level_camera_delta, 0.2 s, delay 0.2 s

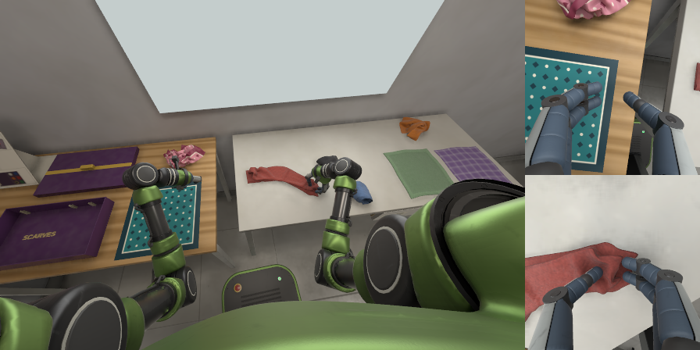R 252 770 430, -3 100 2, 77 4 -63, 27, tips 0 -22 145, 12 22 146, -12 22 146. L -306 657 386, -8 92 39, 98 0 19, 30, tips 0 24 145, 12 -23 146, -12 -23 147. Base. Head -11 57. Camera 1589, 0 84 54, 100 0 0

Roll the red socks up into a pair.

R500501500500500500490t500505500i500496500m500495500 L500500500500500500501t500500500i500500500m500500500 B500500500
